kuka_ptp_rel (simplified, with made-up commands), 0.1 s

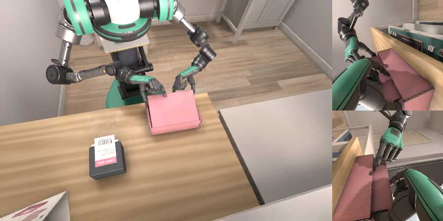R joints 43 38 -42 128 24 -40 -20, 553 -2 853, 79 15 -59, 14 90 42, 46, tips 19 6 124, 15 90 125, 6 43 74, -10 40 66, -21 39 60. L joints 38 46 -16 115 90 -62 -107, 567 134 835, 77 -33 -55, 42 90 6, 47, tips 19 -5 124, 15 -90 125, 7 -44 75, -10 -40 66, -21 -39 60. Torso joints 123. Base. Camera 963 -161 1447, -47 25 -84, 39 92 5

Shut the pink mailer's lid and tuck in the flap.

R: PTP_REL {A1 0.97, A2 1.70, A3 -0.58, A4 0.00, A5 2.18, A6 -0.41, A7 -1.51}
R: GRIP(40.9)
R: SET_thumb({thumb_x -1.4, thumb_y -0.1, thumb_z 0.7})
L: PTP_REL {A1 -0.80, A2 1.81, A3 1.19, A4 0.64, A5 1.90, A6 0.12, A7 -0.33}
L: GRIP(43.7)
L: SET_index({index_x -0.1, index_y -0.1, index_z 1.0})
